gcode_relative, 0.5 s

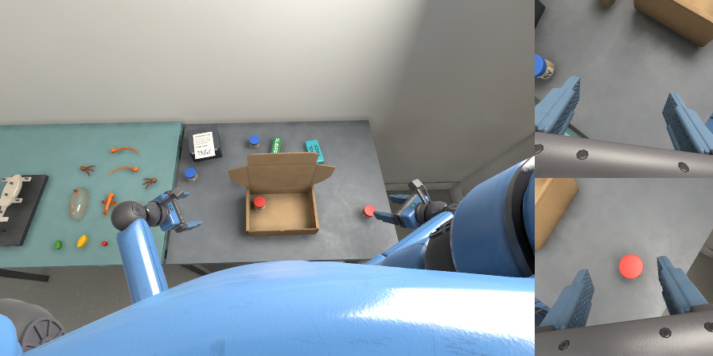R 302 -439 143, 49 30 -82, 53 -85 0, 72. L 406 178 144, 30 -45 -84, -94 -29 -18, 94. Base. Camera 88 -16 935, 44 -8 -90, -18 -98 0

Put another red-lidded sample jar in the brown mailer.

T1 G91 G1 X-0.3 Y-0.2 Z-38.8
T2 G91 G1 X-0.3 Y0.5 Z-38.9
M100 (base) 0.6 0.8 0.0
